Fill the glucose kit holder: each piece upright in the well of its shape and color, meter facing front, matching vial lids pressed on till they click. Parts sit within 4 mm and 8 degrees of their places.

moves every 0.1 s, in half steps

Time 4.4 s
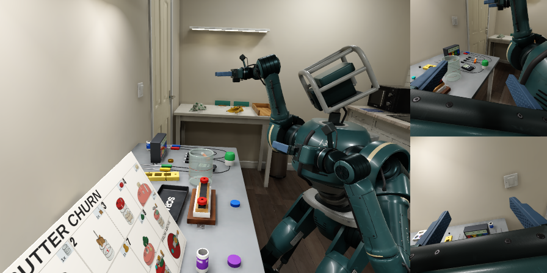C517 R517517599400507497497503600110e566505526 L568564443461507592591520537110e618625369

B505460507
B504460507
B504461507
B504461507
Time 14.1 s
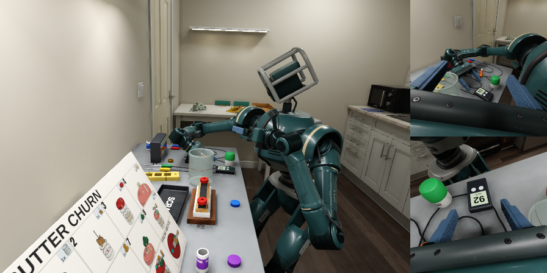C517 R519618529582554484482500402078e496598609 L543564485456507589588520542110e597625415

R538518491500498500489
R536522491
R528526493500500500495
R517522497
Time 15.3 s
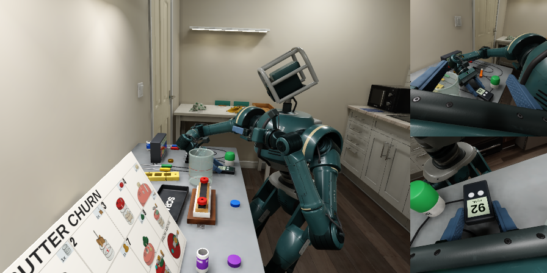C517 R526624528583554485482500402051e498601609 L543564485456507589588520542110e597625415

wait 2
R500494500500500500504
R500484502500502500500
R496462501496502501500e497478507
R490440500489504504500
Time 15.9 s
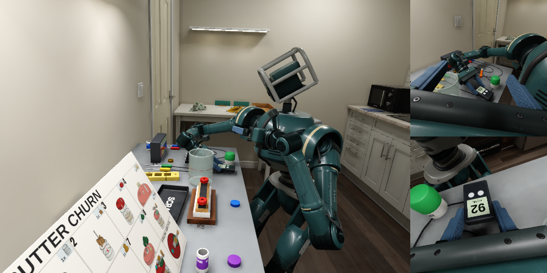C517 R526620528582555484481499402051e497599610 L543564485456507589588520542110e597625415

R480418500480506510500
R471400503471508515500
R460390505464508520500
R454386505461510525500
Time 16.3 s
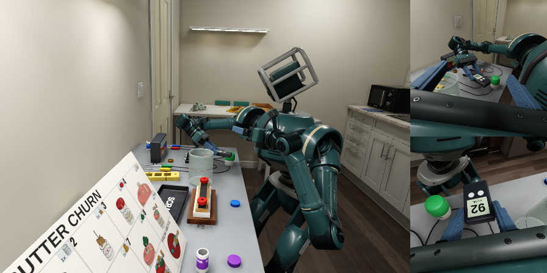C517 R520600528575558468477478405051e498592615 L543564485456507589588520542110e597625415

R448388506459510531500
R444390508463510534500e506458522
R435394510466510540500
R431400511467508545500
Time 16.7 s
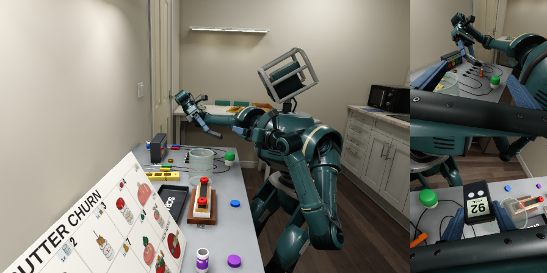C517 R508577530556563447481447417051e499583619 L543564485456507589588520542110e597625415

R426408514473508548500
R422416516478508551500
R417422519484508554500
R415430520487506557500
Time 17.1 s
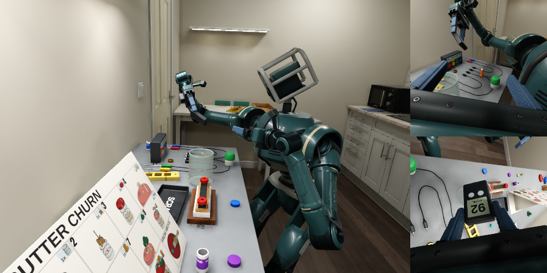C517 R491558534528569433500430428051e497576617 L543564485456507589588520542110e597625415

R412440522495504558500
R410448523503504558500e493460482
R410456523509504557500e495454483
R410464525516502556500e503452493
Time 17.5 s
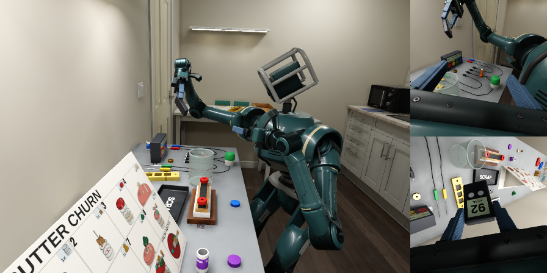C517 R473546539496574433527436428051e496568613 L543564485456507589588520542110e597625415

R409472529522500553500e503456493
R410478532529500550500e505456493
R413486530536500546500e503458484
R417492529541498540500e503460482
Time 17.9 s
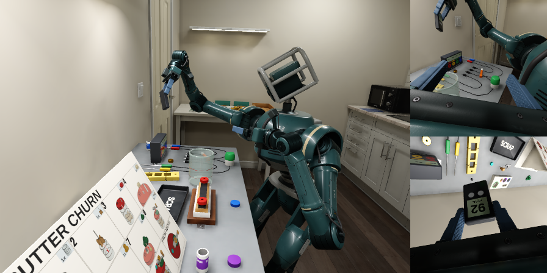C517 R454541545469580448546465418051e496558611 L543564485456507589588520542110e597625415

R428498527541496532500e503462482
R441500523538496524500e505466485
R458502518530498516500e504472489
R474502509519498510500e505480495
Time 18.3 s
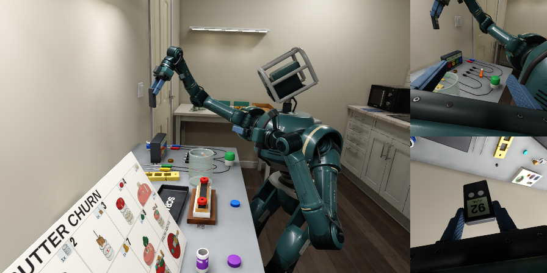C517 R442540550455584469552496415051e497551607 L543564485456507589588520542110e597625415

R489502506
R498502502502500500500
hold
hold
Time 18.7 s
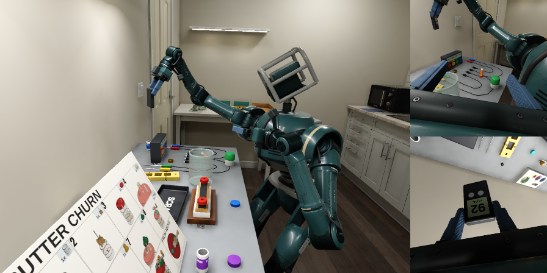C517 R440541551453584472552500415051e498550607 L543564485456507589588520542110e597625415

R500500500
hold
B501502502
B504509507
B509518513
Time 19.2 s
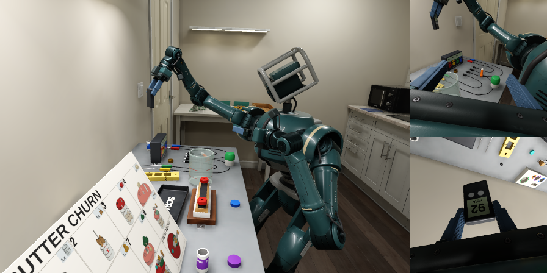C517 R440541549454584471553500415051e497550605 L544564484455507589588520543110e598625414

R501500494502500500500 B513525519
B514528522
R500500500 B513527521
B511523517
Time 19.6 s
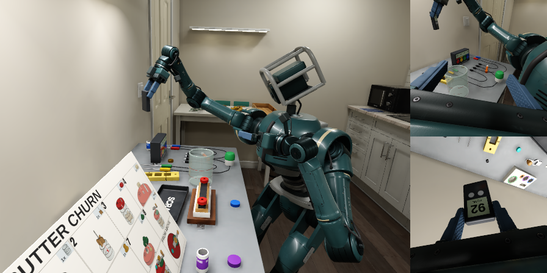C517 R440541526456584469558500418051e493550586 L547564468450507586585520548110e605625402

B508515512
B504507506
B504506505
B508513510
